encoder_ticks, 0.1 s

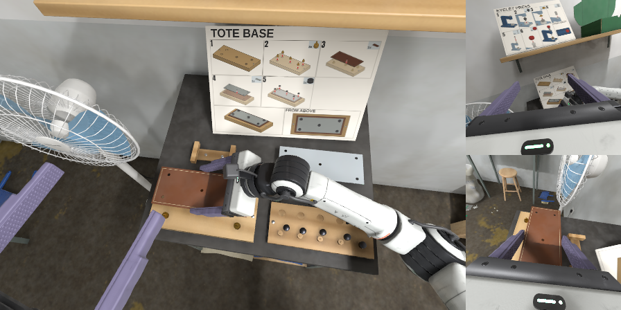R joints 52 15 -49 87 -120 63 -13, 583 70 86, 35 67 -66, 89 -46 1, 100. L joints 44 36 2 134 -113 73 8, 488 148 424, 75 -66 -7, -66 -75 -7, 128. Torso joints 370. Base. Camera 364 10 691, 42 -6 -90, -31 -95 -8
2642,2224,1491,3036,677,2768,1895,100,2546,2458,2070,3567,762,2882,2142,128,370,0,0,2048

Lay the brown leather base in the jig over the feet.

2605,2230,1471,3090,639,2757,1936,90,2546,2458,2069,3567,761,2883,2142,128,370,0,0,2048
